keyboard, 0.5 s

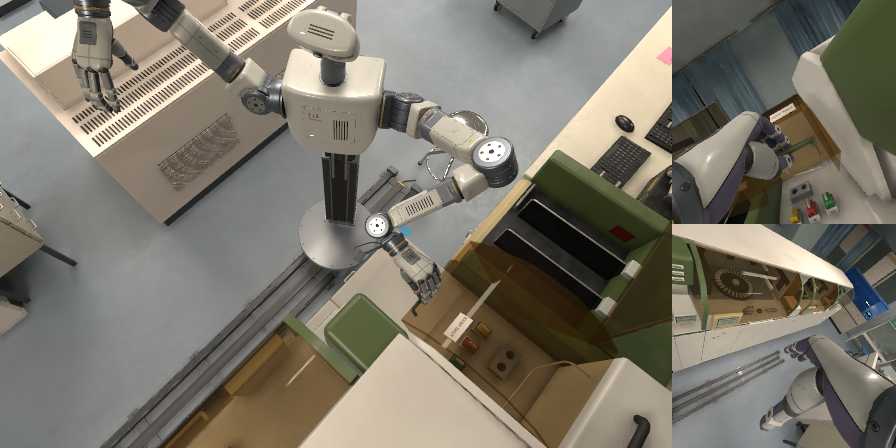R -460 652 618, 0 100 0, -17 0 -99, 96, tips 15 -12 123, 21 106 124, 4 106 125, -13 107 122, -28 104 102. L 220 1032 251, 35 74 -58, -54 66 52, 0, tips 16 -40 123, 21 -55 125, 5 -51 125, -12 -53 121, -28 -57 109. Base. Camera 2374, -1 91 41, 100 1 0

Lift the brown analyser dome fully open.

L> d16 r112 s15 j1 middle 0 -1 2
